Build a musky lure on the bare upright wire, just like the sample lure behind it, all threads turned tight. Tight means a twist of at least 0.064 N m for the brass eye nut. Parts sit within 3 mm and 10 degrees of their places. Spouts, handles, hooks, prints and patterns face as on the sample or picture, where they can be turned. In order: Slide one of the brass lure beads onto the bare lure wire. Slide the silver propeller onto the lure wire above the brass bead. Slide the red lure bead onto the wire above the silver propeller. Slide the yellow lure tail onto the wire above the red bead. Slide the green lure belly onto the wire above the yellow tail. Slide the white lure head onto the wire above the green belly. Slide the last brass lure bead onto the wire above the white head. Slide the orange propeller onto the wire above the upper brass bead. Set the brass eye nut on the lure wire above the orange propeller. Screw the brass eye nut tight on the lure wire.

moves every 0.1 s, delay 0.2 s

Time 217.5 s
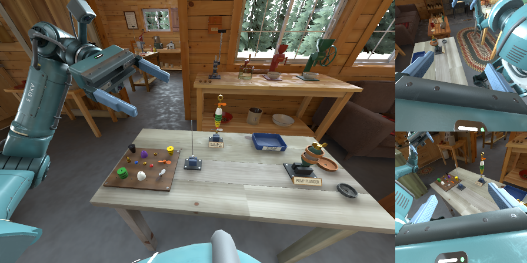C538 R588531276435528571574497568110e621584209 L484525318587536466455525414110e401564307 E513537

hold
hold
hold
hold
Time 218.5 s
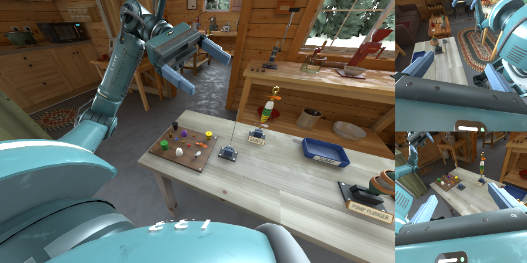C542 R597530252456528586589497546110e611583179 L508524320576537446436525427110e424563330 E528541

L494521511497483505500
L494521511497483504500
L494522512497482504500
L493522512496482504500
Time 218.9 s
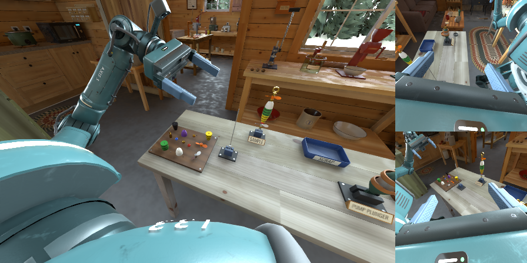C542 R597529252456528586589497546110e611583179 L506532325584539463453518413110e412564324 E528541

L493522512496483504500
L493522512497483504500
L492521512497483505500
L492521511497483505500
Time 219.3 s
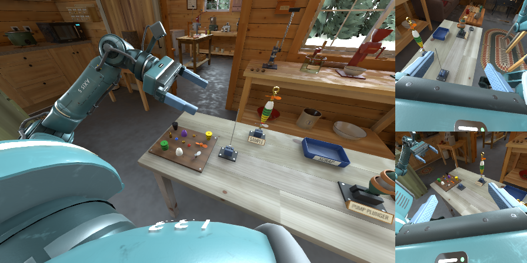C542 R597529252456528586589497546110e611583179 L503541330589543483477511403110e399562314 E528541

L493522511497482504500
L492522511496482504500
L492522511496483504500
L491522512497483505500
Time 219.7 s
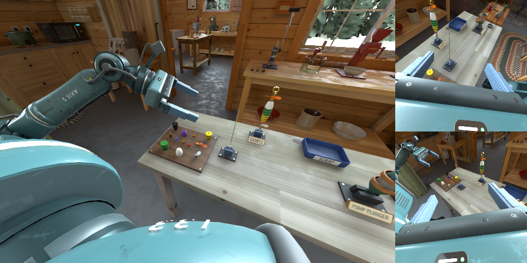C542 R597529252456528586589497546110e611583179 L500551335587548505502506400110e390557305 E528541

L491522512497483505500
L491522511496482504500
L491522511496482504500
L490522511497482504500
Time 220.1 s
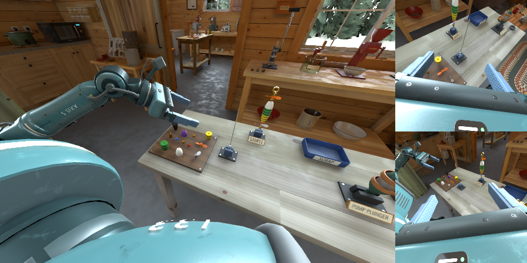C542 R597529252456528586589497546110e611583179 L496560340580555524527502404110e388559301 E528541

L490522511497482504500
L490522510496483504500e499487502
L490522510496483505500e497481505
L490522510496482505500e500480509
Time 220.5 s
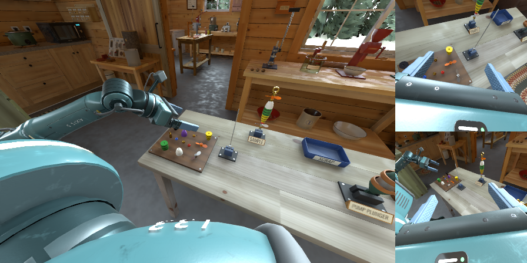C542 R597529252456528586589497546110e611583179 L492570345568560541552499415110e387560300 E528541

L489522510497482504500e503488509
L489521510497483504500e507507509
L491517508497486503500
L494513506498489502500
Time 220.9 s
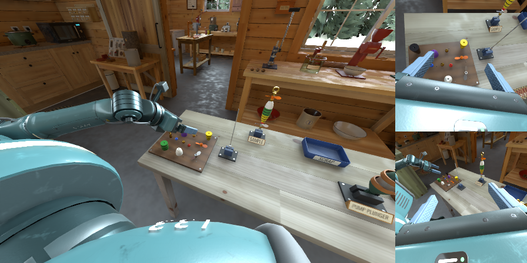C542 R597529252456528586589497546110e611583179 L488579349552567553572499431110e387553303 E528541

L496508503499494502500
L499502501499498501500
hold
hold
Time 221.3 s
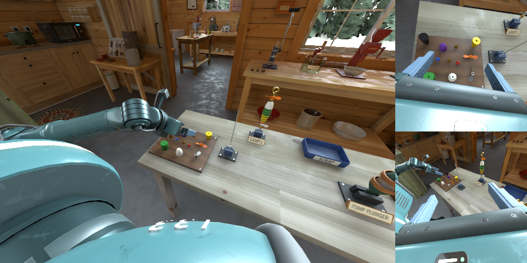C542 R597530252456528586589497546110e611583179 L485585351540570558582500443110e391561305 E528541

L504506509500502500460
L509513519500503500460
L514519528500505500460
L517522533500506499460
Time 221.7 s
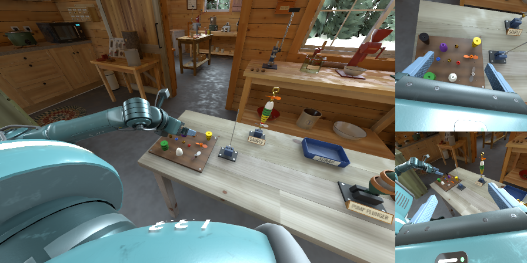C542 R597530252456528586589497546110e611583179 L486586353540571558582500443108e392562306 E528541

L518524535499507499460
L517523534500507500460
L514519529500505500460
L510514521500504500465
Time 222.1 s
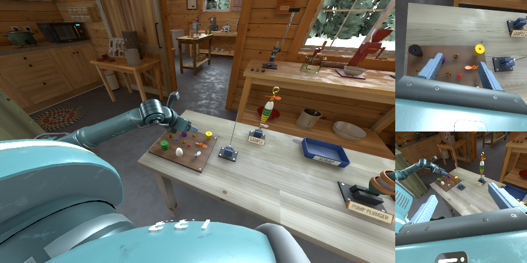C542 R597530252456528586589497546110e611583179 L493595366546571553577499436072e400573309 E528541

L505507511
hold
hold
L500500500
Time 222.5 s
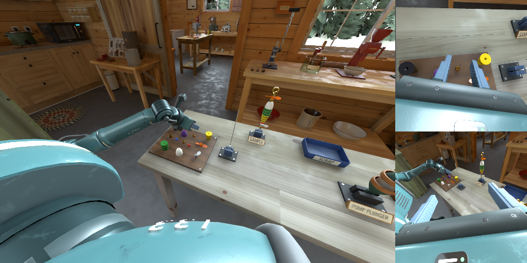C542 R597530252456528586589497546110e611583179 L498601375549571550573499431036e406578312 E528541

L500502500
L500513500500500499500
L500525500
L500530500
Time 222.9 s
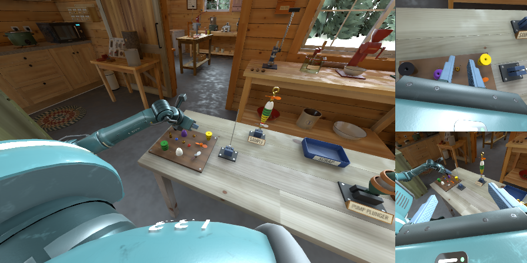C542 R597530252456528586589497546110e611583179 L498602375549571551573499431028e406578312 E528541

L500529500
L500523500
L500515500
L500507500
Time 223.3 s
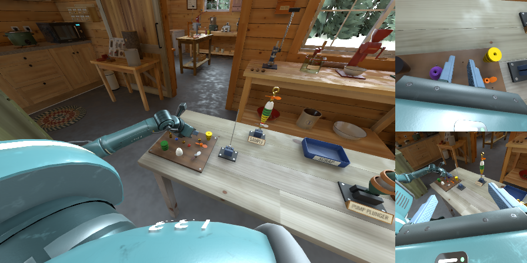C542 R597530252456528586589497546110e611583179 L498613376549571551573498431028e406582309 E528541

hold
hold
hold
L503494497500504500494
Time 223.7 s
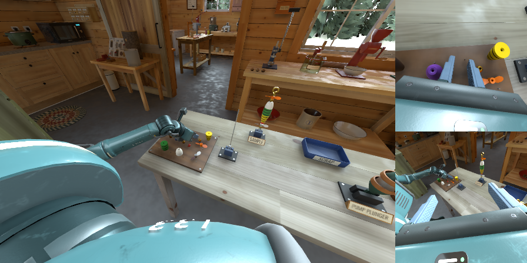C542 R597530252456528586589497546110e611583179 L498617375549571551573498431028e407584308 E528541

L506488494500508500500
L509482492500511500500
L512478489500513500500
L513477488500515501500
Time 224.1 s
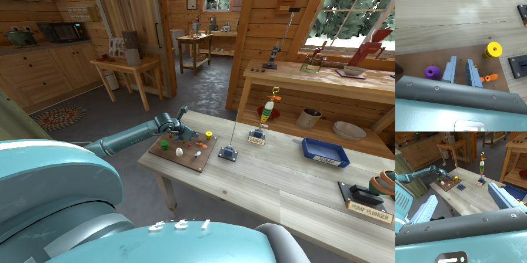C542 R597530252456528586589497546110e611583179 L499614374553571547567498426022e406582309 E528541

L511478488500515501500
L509481491500512500500
L507486493500509500500
L504493496
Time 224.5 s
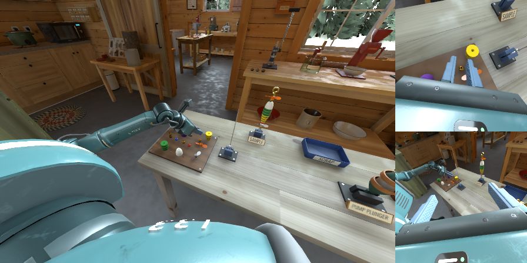C542 R597530252456528586589497546110e611583179 L504604369561571535550499414022e406577312 E528541

hold
L500500500
hold
L500502501
L500513501
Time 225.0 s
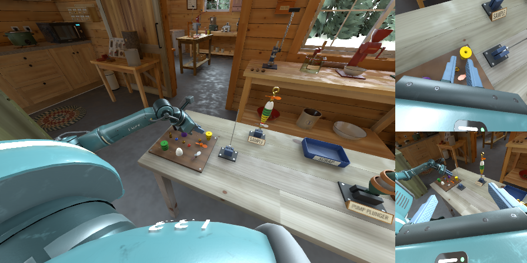C542 R597530252456528586589497546110e611583179 L506601367563571531545499411022e407576314 E528541

L500525501
L500530500
L500529500
L500522500
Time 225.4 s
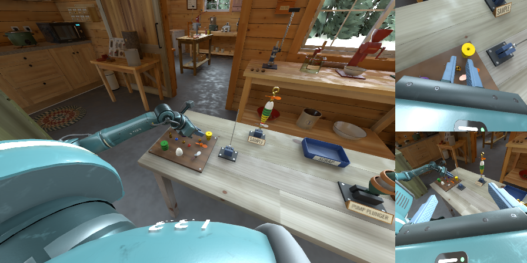C542 R597530252456528586589497546110e611583179 L506608368563571531545499411022e407578313 E528541

L500514500
L500507499
hold
hold
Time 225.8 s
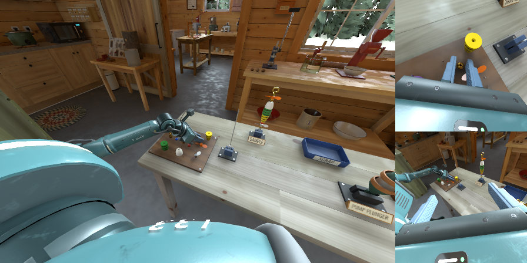C542 R597530252456528586589497546110e611583179 L506617368563571531545499411022e407581311 E528541

hold
L500500501500500500478
hold
hold
hold
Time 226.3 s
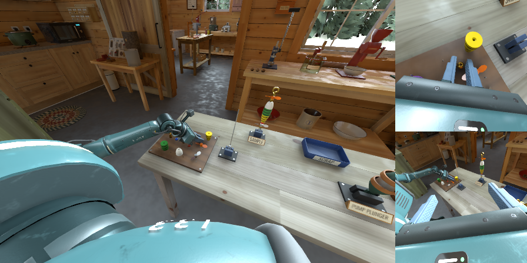C542 R597530252456528586589497546110e611583179 L506617368563571531545499411016e407581311 E528541

hold
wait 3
L500486499
L502471498
L506459494500501500500
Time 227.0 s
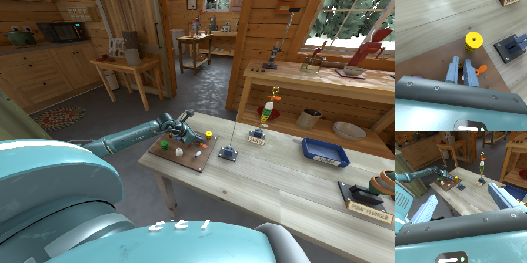C542 R597530252456528586589497546110e611583179 L506617368563571531545499411013e407581311 E528541

L511454489500503500500
L515452484500504500500
L519454481500504500500
L520455480500504500500
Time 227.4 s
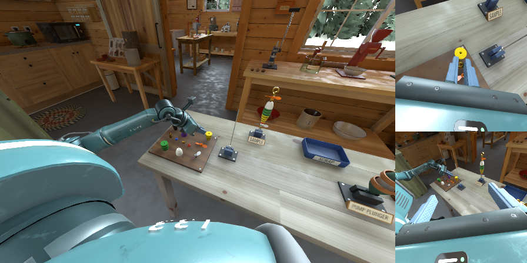C542 R597530252456528586589497546110e611583179 L509599364564571530543499410013e408577314 E528541

L521456479500504500500
L521456479500505500500
L521455479500505500500
L520455479499504500500
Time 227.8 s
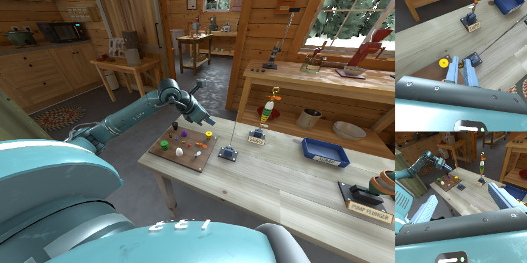C542 R597530252456528586589497546110e611583179 L517579355565571526537500407013e415574321 E528541

L519457480500504500500
L517464483500504500500
L513473487500503500500
L506485493
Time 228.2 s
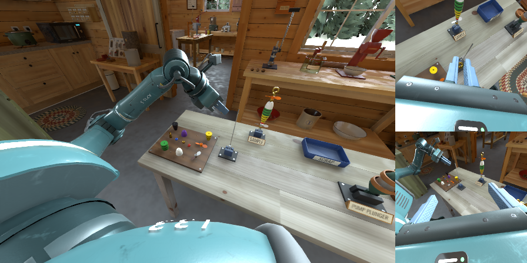C542 R597530252456528586589497546110e611583179 L525560347566571522532500405013e428569330 E528541

hold
hold
hold
L505500502
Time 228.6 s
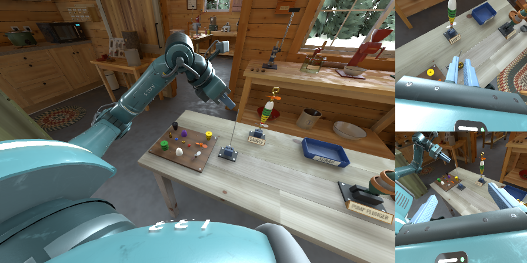C542 R597530252456528586589497546110e611583179 L528555344567571521530500405013e434565333 E528541

L511500504
L516500506
L518500507
L517501505
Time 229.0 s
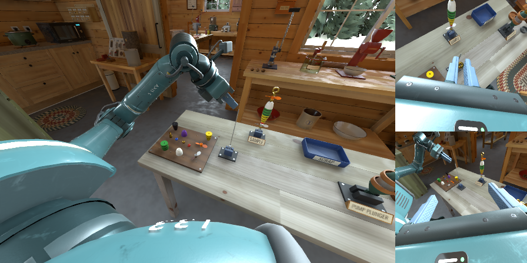C542 R597530252456528586589497546110e611583179 L531555345567572521530500404013e436565334 E528541

L513503504
L508504503
L503505501
L501506500
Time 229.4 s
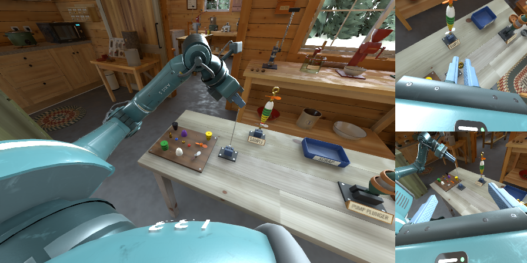C542 R597530252456528586589497546110e611583179 L537556347567571521530500405013e442564335 E528541

L500506500
L500507500
L500507500
hold
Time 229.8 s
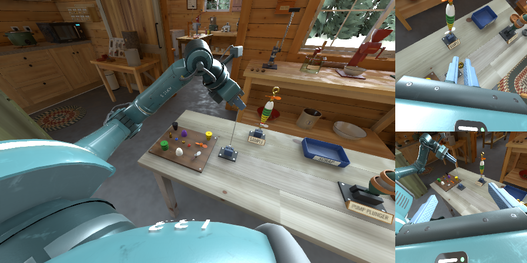C542 R597530252456528586589497546110e611583179 L538558347567571521530500405013e442566334 E528541

hold
hold
L500513500
L500528500
